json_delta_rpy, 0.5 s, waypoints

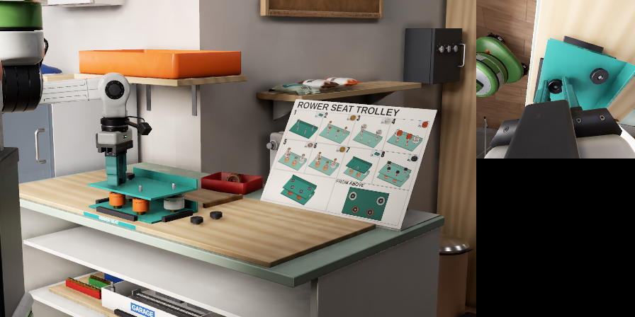R 675 -174 90, 0 0 -100, 92 -38 0, 27. Base. Camera -1092 -309 449, 98 -9 -17, -9 -100 0

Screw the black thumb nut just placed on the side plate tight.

{"arm": {"position": {"x": 0.2, "y": -0.9, "z": 0.6}, "rotation": {"roll": 0.0, "pitch": 0.0, "yaw": -47.6}, "grip": 0.16}}
